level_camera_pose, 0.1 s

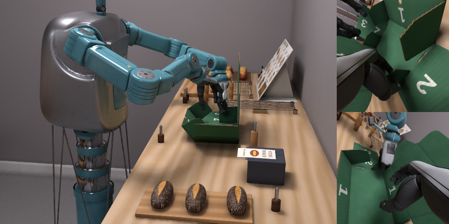R 162 464 1700, 15 98 10, 72 -18 67, 58, tips 15 10 124, 21 83 126, 4 83 125. L 245 553 1843, 34 94 8, 13 -13 98, 0, tips 19 -37 106, 20 -51 105, 6 -45 63. Base. Camera 593, 0 28 96, 100 0 0
R541616675515598510572482567058t500500500i500500500m500500500 L561638711534594508513487598000t500500500i500500500m500500500 B500500500

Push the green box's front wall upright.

R541616675516598509572482567058 Lt501485491i503513493m500499501
